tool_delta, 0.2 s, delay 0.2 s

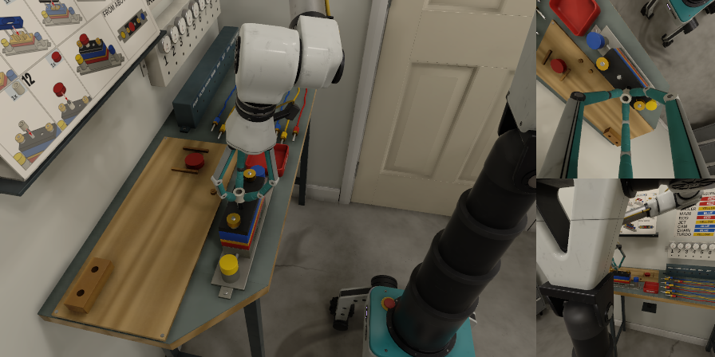R -68 528 476, -19 98 7, 12 10 -99, 15, tips 0 -13 199, 12 8 199, -13 8 200. Base. Camera 663, -2 72 69, 100 3 0

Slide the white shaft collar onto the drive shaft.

R502502512500500500485t500513496i481491492m521488491 B500500500
